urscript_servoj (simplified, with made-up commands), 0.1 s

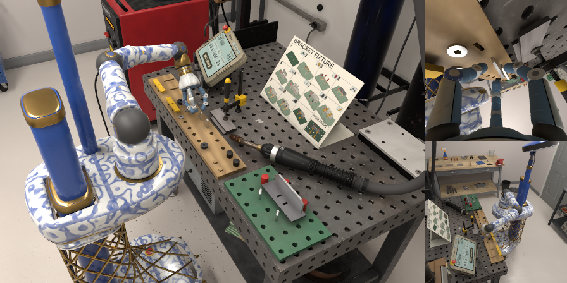R joints -90 83 -77 83 41 87 75, 404 253 59, -1 -66 -76, 48 -66 57, 36, tips 0 -26 147, 22 13 146, -22 13 147. Torso joints 570. Base. Camera -161 -922 1031, 36 66 -66, 88 -47 0
servoj([-1.5638, 1.4527, -1.3398, 1.4448, 0.7169, 1.5144, 1.3153])
rq_move(191)
set_thumb([0.000, -0.026, 0.147])
set_index([0.022, 0.013, 0.146])
set_middle([-0.022, 0.013, 0.147])
set_torso([0.570])
set_base([0.000, 0.000, 0.0000])

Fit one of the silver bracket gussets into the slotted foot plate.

servoj([-1.5642, 1.4534, -1.3369, 1.4623, 0.7193, 1.5050, 1.3127])
rq_move(202)
set_thumb([0.000, -0.021, 0.147])
set_index([0.018, 0.011, 0.146])
set_middle([-0.018, 0.010, 0.147])
